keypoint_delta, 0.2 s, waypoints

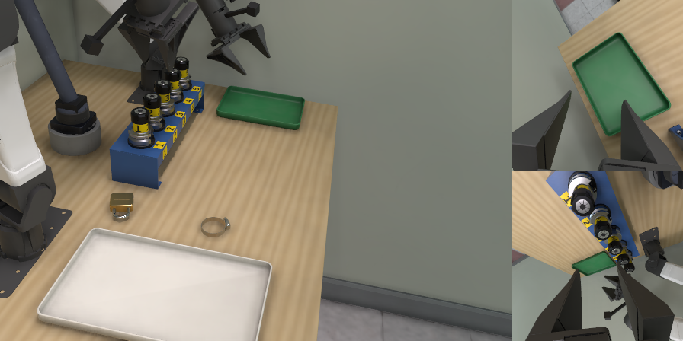R -142 369 835, 24 88 40, -86 0 51, 54. L 45 477 1122, 58 80 -16, -70 38 -61, 75. Camera 585, 6 58 82, 100 -10 0

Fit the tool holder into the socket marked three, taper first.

done
